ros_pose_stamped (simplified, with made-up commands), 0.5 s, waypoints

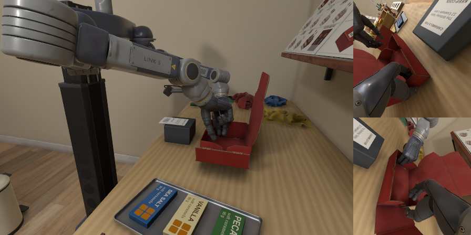R 489 -134 117, 27 -10 -96, 43 90 3, 29, tips 15 24 124, 24 68 125, 6 68 125, -10 40 66, -21 39 60. L 486 94 35, 23 11 -97, 5 99 13, 5, tips 16 -36 124, 24 -56 124, 7 -56 124, -11 -44 56, -22 -41 51. Base. Camera 525 -714 378, -27 90 -34, 96 28 -1
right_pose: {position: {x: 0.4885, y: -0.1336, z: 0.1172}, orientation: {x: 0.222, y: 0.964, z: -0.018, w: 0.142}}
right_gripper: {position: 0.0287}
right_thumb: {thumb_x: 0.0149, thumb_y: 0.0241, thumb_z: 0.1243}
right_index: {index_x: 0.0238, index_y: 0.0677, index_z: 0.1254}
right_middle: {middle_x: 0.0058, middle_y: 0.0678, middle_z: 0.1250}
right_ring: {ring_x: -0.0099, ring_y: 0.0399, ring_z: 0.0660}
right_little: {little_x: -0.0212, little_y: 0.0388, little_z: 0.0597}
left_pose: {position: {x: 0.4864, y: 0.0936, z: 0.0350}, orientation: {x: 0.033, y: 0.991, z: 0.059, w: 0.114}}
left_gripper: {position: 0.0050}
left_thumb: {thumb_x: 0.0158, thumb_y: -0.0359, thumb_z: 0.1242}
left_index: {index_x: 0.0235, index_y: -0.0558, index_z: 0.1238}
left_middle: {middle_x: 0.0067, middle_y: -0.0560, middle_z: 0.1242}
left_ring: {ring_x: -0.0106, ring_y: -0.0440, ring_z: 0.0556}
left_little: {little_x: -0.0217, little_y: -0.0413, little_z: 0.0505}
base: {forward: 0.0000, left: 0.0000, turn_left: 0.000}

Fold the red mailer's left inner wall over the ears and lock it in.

right_pose: {position: {x: 0.5320, y: -0.1429, z: 0.1082}, orientation: {x: -0.031, y: 0.984, z: -0.008, w: 0.173}}
right_gripper: {position: 0.0201}
right_thumb: {thumb_x: 0.0150, thumb_y: 0.0315, thumb_z: 0.1232}
right_index: {index_x: 0.0228, index_y: 0.0633, index_z: 0.1252}
right_middle: {middle_x: 0.0058, middle_y: 0.0647, middle_z: 0.1249}
right_ring: {ring_x: -0.0099, ring_y: 0.0399, ring_z: 0.0650}
right_little: {little_x: -0.0212, little_y: 0.0388, little_z: 0.0586}
left_pose: {position: {x: 0.4865, y: 0.0939, z: 0.0338}, orientation: {x: 0.033, y: 0.991, z: 0.057, w: 0.114}}
left_gripper: {position: 0.0000}
left_thumb: {thumb_x: 0.0178, thumb_y: -0.0519, thumb_z: 0.1182}
left_index: {index_x: 0.0217, index_y: -0.0466, index_z: 0.1201}
left_middle: {middle_x: 0.0067, middle_y: -0.0549, middle_z: 0.1238}
left_ring: {ring_x: -0.0107, ring_y: -0.0435, ring_z: 0.0560}
left_little: {little_x: -0.0218, little_y: -0.0414, little_z: 0.0521}
base: {forward: 0.0000, left: 0.0000, turn_left: -0.001}
